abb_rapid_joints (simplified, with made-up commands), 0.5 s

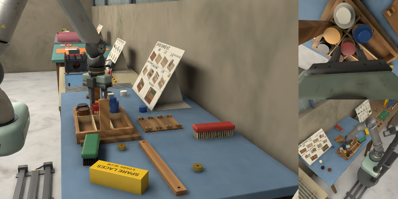R joints -5 21 16 128 -11 31 -16, 405 127 76, 0 0 -100, 71 -71 0, 48. Torso joints 517. Base. Camera 286 -1065 441, 26 92 -28, 96 -27 0
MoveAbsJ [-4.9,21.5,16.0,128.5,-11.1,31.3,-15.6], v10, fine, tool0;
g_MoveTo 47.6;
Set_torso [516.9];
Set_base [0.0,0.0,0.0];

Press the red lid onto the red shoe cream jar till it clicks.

MoveAbsJ [-5.5,22.7,15.5,128.6,-11.8,29.9,-14.9], v20, fine, tool0;
g_MoveTo 37.7;
Set_base [0.0,0.2,0.0];
